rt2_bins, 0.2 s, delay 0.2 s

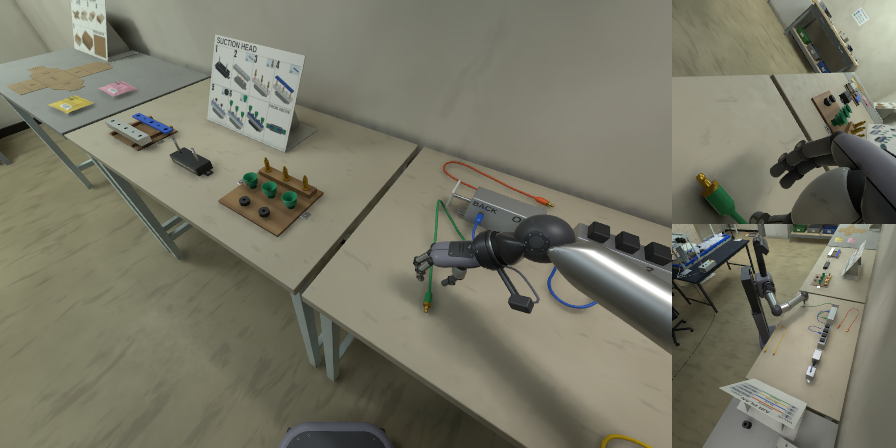R 398 -197 914, 6 4 -100, 37 93 6, 32, tips 13 17 104, 20 61 105, 5 62 105, -8 34 56. Base. Head 0 49. Camera 128 -2 1384, 66 0 -75, 0 -100 0

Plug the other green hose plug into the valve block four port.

0 128 128 128 128 128 128 155 128 128 128 128 128 128 128 128 128 128 128 128 128 128 128 128 128
